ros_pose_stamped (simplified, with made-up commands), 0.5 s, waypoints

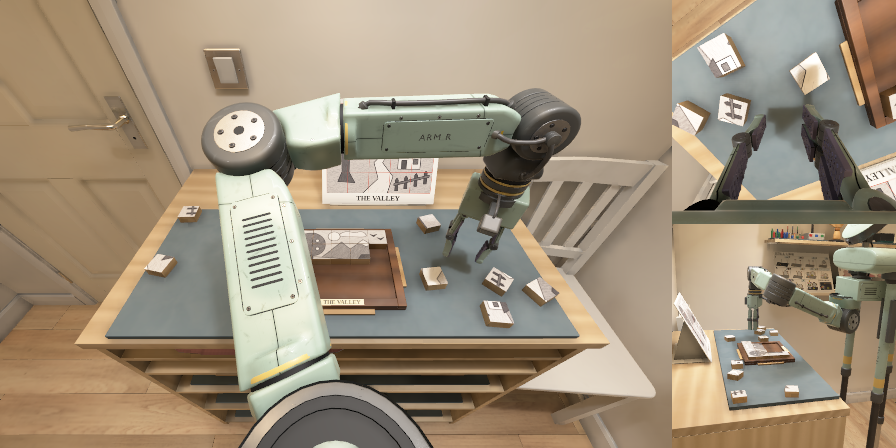R 565 -251 76, 0 1 -100, 48 88 1, 46. Base. Head 0 45. Camera 237 0 468, 71 0 -70, 0 -100 0
pose: {position: {x: 0.5646, y: -0.2511, z: 0.0764}, orientation: {x: 0.247, y: 0.969, z: 0.004, w: 0.000}}
gripper: {position: 0.0461}
base: {forward: 0.0000, left: 0.0000, turn_left: 0.000}
head: {pan: -0.001, tilt: 0.781}

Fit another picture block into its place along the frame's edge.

pose: {position: {x: 0.5131, y: -0.3755, z: 0.0698}, orientation: {x: -0.187, y: 0.982, z: -0.001, w: -0.001}}
base: {forward: 0.0000, left: 0.0001, turn_left: 0.000}
head: {pan: -0.002, tilt: 0.783}
